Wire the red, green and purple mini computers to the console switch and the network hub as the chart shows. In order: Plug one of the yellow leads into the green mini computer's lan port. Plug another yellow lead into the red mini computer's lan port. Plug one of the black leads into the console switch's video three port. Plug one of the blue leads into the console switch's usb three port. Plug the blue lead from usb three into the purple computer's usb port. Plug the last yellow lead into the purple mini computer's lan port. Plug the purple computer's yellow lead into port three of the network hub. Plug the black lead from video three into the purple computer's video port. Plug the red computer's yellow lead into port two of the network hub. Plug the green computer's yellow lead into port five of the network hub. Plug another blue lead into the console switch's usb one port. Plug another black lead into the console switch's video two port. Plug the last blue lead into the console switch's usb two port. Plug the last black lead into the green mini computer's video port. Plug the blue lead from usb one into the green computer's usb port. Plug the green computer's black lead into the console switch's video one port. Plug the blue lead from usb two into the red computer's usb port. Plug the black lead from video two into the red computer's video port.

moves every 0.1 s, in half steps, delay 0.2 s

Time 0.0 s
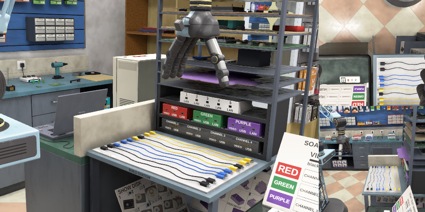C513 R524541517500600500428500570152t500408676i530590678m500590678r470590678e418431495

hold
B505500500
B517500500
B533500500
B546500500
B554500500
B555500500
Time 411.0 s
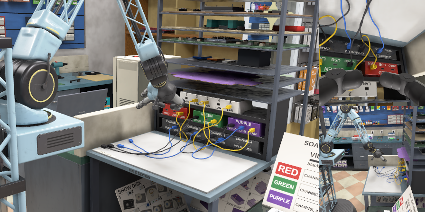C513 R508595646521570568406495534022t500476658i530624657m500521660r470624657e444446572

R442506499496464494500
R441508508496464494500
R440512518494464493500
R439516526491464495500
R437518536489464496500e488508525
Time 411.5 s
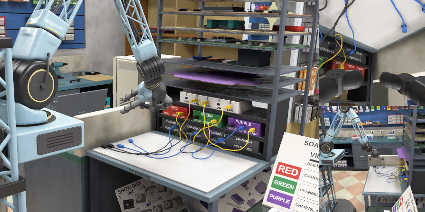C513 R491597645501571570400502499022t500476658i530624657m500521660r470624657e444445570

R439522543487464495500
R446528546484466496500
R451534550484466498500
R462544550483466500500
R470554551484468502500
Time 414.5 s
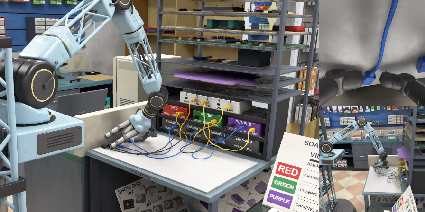C513 R470643671458584534423488437022t500476658i530624657m500521660r470624657e454485609

Rt500505500m500495500
Rm500495500
Rt500504500m500495500
Rt500503500m500495500
Rt500503500m500495500
Rt500500499i500499501m500497498r500499501
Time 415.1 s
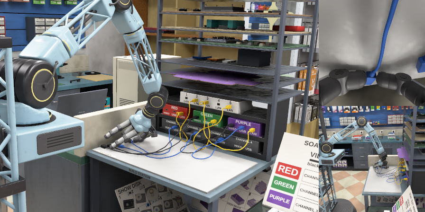C513 R470643671458584534423488437012t500481658i530624657m500516660r470624657e454485609

Ri500494505r500496504
Ri500493506r500495505
Rt500502499i500492506m500497499r500493506
Ri500493505m500497499r500492506
Ri500494505r500495504
Ri500494504r500495504
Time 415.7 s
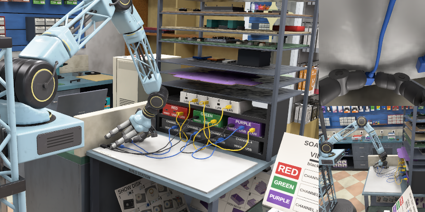C513 R470643671458584534423487437010t500480658i530618663m500514660r470619662e454485609

Rr500495503
Ri500497502r500497502
Ri500496502
Rr500499500
hold
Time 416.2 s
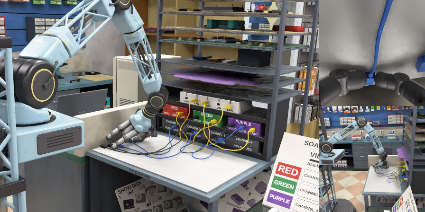C513 R470643671458584534423487437010t500481658i530614665m500514660r470611667e454485609

hold
hold
hold
R498484499
R500466496t500504498i500498502m500494497r500501500
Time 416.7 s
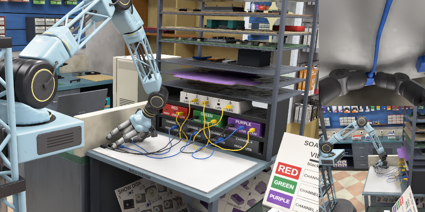C513 R470643671458584534423487437010t500481658i530613665m500514660r470610668e454485609

R500448489t500507497i500497502m500489495r500498502
R503438482500502500500t500509496i500495504m500486493r500494504
R512426475500514500500t500509495i500492505r500492505
R520420465503526499500t500510495i500492505m500485492r500492505
R526424459503532499500i500492505r500492504
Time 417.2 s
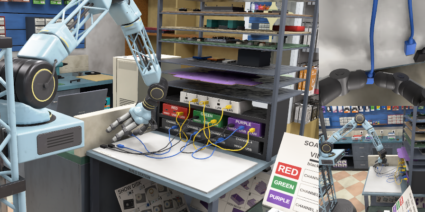C513 R471630667460584536421488441009t500481658i530607670m500513660r470606671e450474603

R531436458502534501500i500492504r500493503
R534450462500536500500r500495502
R538458463500536500500r500496502
R537462465503536499500i500497501
R539468466503536499500
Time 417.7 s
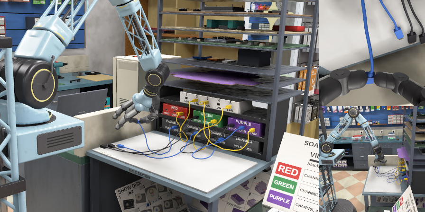C513 R479614657474584548406489468008t500481658i530597675m500513660r470597675e446458588

R540472468501536498500
R541474471501536498500
R543478471501538498500
R547482473503538499500
R548484475503536499500
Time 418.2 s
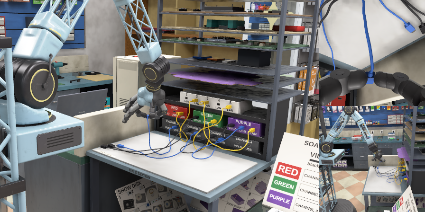C513 R490606649492583555400490501008t500481658i530595676m500513660r470595676e444451579

R549486478501536498500
R550488481500538500500
R553490486501538498500
R557494490501536498500
R560496493501536498500
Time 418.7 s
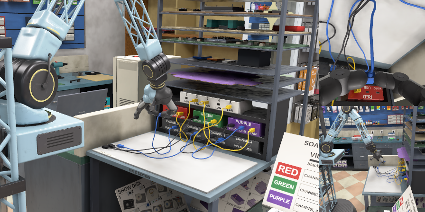C513 R504603644511582556406490533008t500481658i530595676m500513660r470595676e443448575

R566500502503536499500
R569502509503536497500
R572510523501530496500e507526537
R574512537501522498500e520534538
R567520549
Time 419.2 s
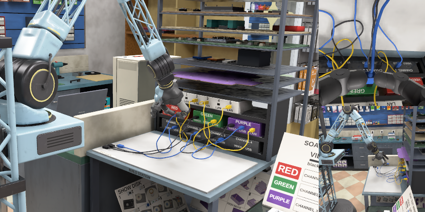C513 R521604645529581551421490560008t500481658i530595676m500513660r470595676e445451580

R558524554
R551528558
R547526556
R542524552501500498500
R539520545
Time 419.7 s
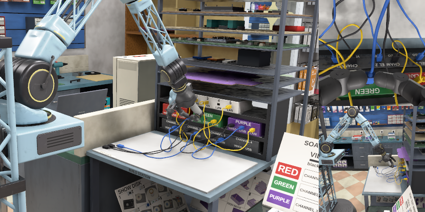C513 R537610659531581549424490564008t500481658i530595676m500513660r470595676e456462587

R531516537
R526512527
R523508519500500500500
R517506517
R510504512
